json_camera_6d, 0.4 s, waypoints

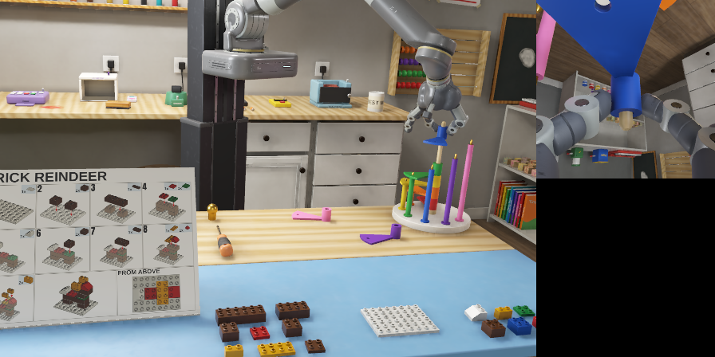R 506 -148 1619, 29 63 72, -79 -27 55, 20, tips 0 -23 175, 30 94 176, 0 21 177, -30 94 177. Base. Camera 1311, 5 -96 -29
{"arm": {"position": [0.506, -0.148, 1.619], "rotation": [-0.542, 0.730, -0.417, -0.788, -0.269, 0.553], "gripper": 0.020, "thumb": [0.000, -0.023, 0.175], "index": [0.030, 0.094, 0.176], "middle": [0.000, 0.021, 0.177], "ring": [-0.030, 0.094, 0.177]}, "base": [0.000, 0.000, 0.000]}

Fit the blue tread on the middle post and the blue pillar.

{"arm": {"position": [0.503, -0.094, 1.635], "rotation": [-0.543, 0.729, -0.417, -0.788, -0.269, 0.555], "gripper": 0.005, "thumb": [0.000, -0.005, 0.168], "index": [0.030, 0.094, 0.176], "middle": [0.000, -0.006, 0.166], "ring": [-0.030, 0.094, 0.177]}, "base": [0.000, 0.000, 0.000]}
